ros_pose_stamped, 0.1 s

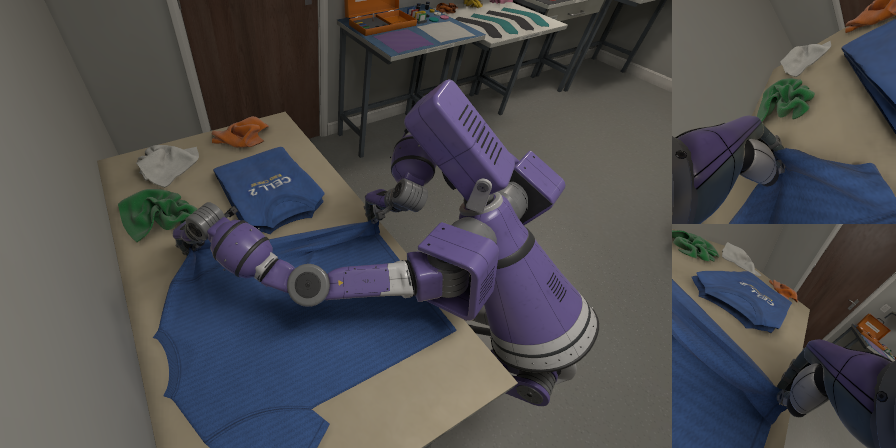R 391 71 862, 6 -2 -100, 94 -35 6, 0, tips 14 45 121, 19 59 125, 5 58 124, -12 54 122. L 705 478 840, 2 1 -100, -99 -13 -2, 0, tips 11 -57 117, 23 -57 126, 4 -63 128, -13 -51 122. Base. Camera -39 762 1697, 44 -53 -73, -76 -65 2
right_pose: {position: {x: 0.3906, y: 0.0709, z: 0.8620}, orientation: {x: 0.820, y: 0.572, z: 0.016, w: 0.025}}
right_gripper: {position: 0.0000}
right_thumb: {thumb_x: 0.0142, thumb_y: 0.0445, thumb_z: 0.1213}
right_index: {index_x: 0.0188, index_y: 0.0589, index_z: 0.1247}
right_middle: {middle_x: 0.0048, middle_y: 0.0577, middle_z: 0.1237}
right_ring: {ring_x: -0.0122, ring_y: 0.0542, ring_z: 0.1217}
left_pose: {position: {x: 0.7049, y: 0.4783, z: 0.8397}, orientation: {x: -0.752, y: 0.659, z: -0.003, w: 0.008}}
left_gripper: {position: 0.0000}
left_thumb: {thumb_x: 0.0111, thumb_y: -0.0570, thumb_z: 0.1172}
left_index: {index_x: 0.0225, index_y: -0.0568, index_z: 0.1255}
left_middle: {middle_x: 0.0041, middle_y: -0.0626, middle_z: 0.1284}
left_ring: {ring_x: -0.0130, ring_y: -0.0507, ring_z: 0.1219}
base: {forward: 0.0000, left: 0.0000, turn_left: 0.000}

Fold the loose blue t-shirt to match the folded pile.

right_pose: {position: {x: 0.3904, y: 0.0708, z: 0.8621}, orientation: {x: 0.820, y: 0.572, z: 0.016, w: 0.025}}
right_thumb: {thumb_x: 0.0200, thumb_y: 0.0721, thumb_z: 0.1055}
right_index: {index_x: 0.0195, index_y: 0.0382, index_z: 0.1162}
right_middle: {middle_x: 0.0049, middle_y: 0.0491, middle_z: 0.1197}
right_ring: {ring_x: -0.0122, ring_y: 0.0546, ring_z: 0.1217}
left_pose: {position: {x: 0.7049, y: 0.4783, z: 0.8437}, orientation: {x: -0.752, y: 0.659, z: -0.004, w: 0.009}}
left_thumb: {thumb_x: 0.0194, thumb_y: -0.0755, thumb_z: 0.1052}
left_index: {index_x: 0.0196, index_y: -0.0349, index_z: 0.1155}
left_middle: {middle_x: 0.0051, middle_y: -0.0435, middle_z: 0.1186}
left_ring: {ring_x: -0.0129, ring_y: -0.0504, ring_z: 0.1217}
